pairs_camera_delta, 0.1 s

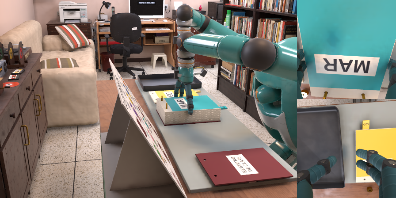R 158 -156 1452, 0 94 34, 17 34 -93, 36, tips 0 -27 145, 12 26 147, -12 26 147. L 136 16 1194, 0 93 36, 17 35 -92, 126, tips 0 81 142, 12 -80 143, -12 -80 143. Base. Camera 488, 0 -94 -34

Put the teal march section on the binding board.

R: position x=+0 y=+0 z=+0 grip=-1 thumb thumb_x=+0 thumb_y=+0 thumb_z=+0 index index_x=+0 index_y=+0 index_z=+0 middle middle_x=+0 middle_y=+1 middle_z=+0 | L: position x=-1 y=-2 z=+0 thumb thumb_x=+0 thumb_y=-12 thumb_z=+5 index index_x=+0 index_y=+10 index_z=+4 middle middle_x=+0 middle_y=+9 middle_z=+4
